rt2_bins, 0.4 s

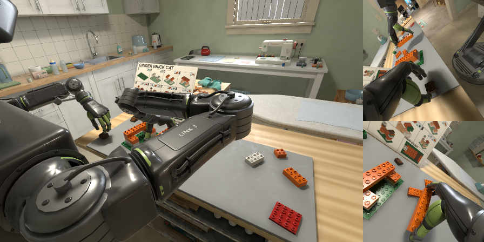R 430 -21 88, -2 0 -100, 99 -13 -2, 96, tips 15 -23 117, 21 115 119, 4 115 121, -12 109 121, -28 106 101. L 387 300 58, 1 -3 -100, -6 100 -3, 46, tips 15 -16 124, 24 -77 125, 6 -77 125, -10 -40 66, -21 -39 59. Base. Camera 0 -407 490, 72 47 -51, 52 -86 -6

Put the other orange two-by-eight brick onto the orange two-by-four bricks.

0 138 199 134 129 127 119 0 128 124 127 128 130 128 128 129 128 128 128 128 128 128 128 128 128 128 128 128 128 134 128 128 128 128 128 128 128 128 128 128 128 128 128 128 128 128 128 128
